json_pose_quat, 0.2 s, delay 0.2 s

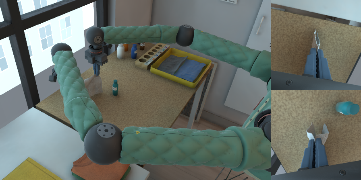R 927 95 911, -1 0 -100, -100 3 1, 2. L 935 305 912, 0 0 -100, 100 -3 0, 2. Base. Camera 225 941 1661, 38 -69 -62, -85 -52 6
{"right": {"position": [0.927, 0.095, 0.911], "rotation": [0.001, 0.696, -0.718, -0.004], "gripper": 0.002}, "left": {"position": [0.935, 0.305, 0.912], "rotation": [0.000, -0.718, -0.696, 0.001], "gripper": 0.002}, "base": [0.000, 0.000, 0.000]}

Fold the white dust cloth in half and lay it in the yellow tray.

{"right": {"position": [0.928, 0.094, 0.955], "rotation": [0.002, 0.696, -0.718, -0.003], "gripper": 0.000}, "left": {"position": [0.934, 0.306, 0.956], "rotation": [0.001, -0.718, -0.696, 0.001], "gripper": 0.000}}
